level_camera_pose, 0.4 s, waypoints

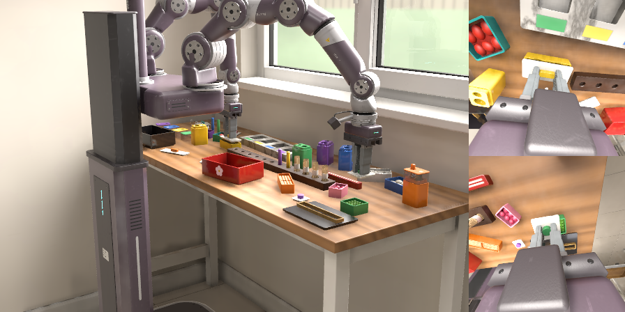R 331 444 1570, 0 100 1, 52 1 -86, 16. L -23 495 2251, 0 100 0, 46 0 -89, 31. Base. Camera 1371, 0 25 97, 100 1 0
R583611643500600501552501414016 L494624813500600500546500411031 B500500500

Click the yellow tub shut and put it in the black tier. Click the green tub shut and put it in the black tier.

R583611642500600501552501414000 L494628813500600500546500411001
